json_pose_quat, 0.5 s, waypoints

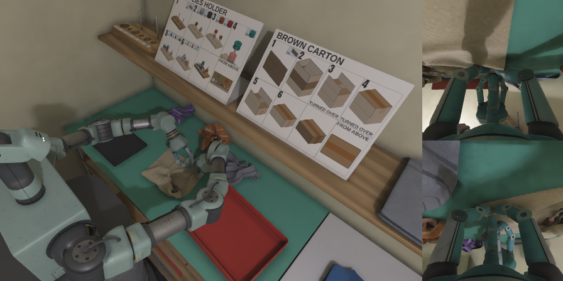R 628 -24 18, 2 41 -91, -85 49 20, 12, tips 0 -14 147, 12 7 146, -12 7 146. L 620 42 18, 6 -68 -73, 83 44 -34, 12, tips 0 13 146, 12 -7 146, -12 -7 147. Base. Camera 47 -579 1043, 53 46 -71, 70 -71 6
{"right": {"position": [0.628, -0.024, 0.018], "rotation": [0.113, -0.473, 0.855, 0.180], "gripper": 0.012, "thumb": [0.000, -0.014, 0.147], "index": [0.012, 0.007, 0.146], "middle": [-0.012, 0.007, 0.146]}, "left": {"position": [0.620, 0.042, 0.018], "rotation": [0.197, 0.432, 0.825, -0.307], "gripper": 0.012, "thumb": [0.000, 0.013, 0.146], "index": [0.012, -0.007, 0.146], "middle": [-0.012, -0.007, 0.147]}, "base": [0.000, 0.000, 0.000]}

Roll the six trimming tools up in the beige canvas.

{"right": {"position": [0.627, -0.014, 0.016], "rotation": [0.110, -0.471, 0.857, 0.180], "thumb": [0.000, -0.015, 0.146], "index": [0.013, 0.008, 0.147], "middle": [-0.013, 0.008, 0.147]}, "left": {"position": [0.619, 0.043, 0.016], "rotation": [0.217, 0.423, 0.810, -0.343], "gripper": 0.015, "thumb": [0.000, 0.018, 0.148], "index": [0.012, -0.007, 0.147], "middle": [-0.013, -0.007, 0.147]}}
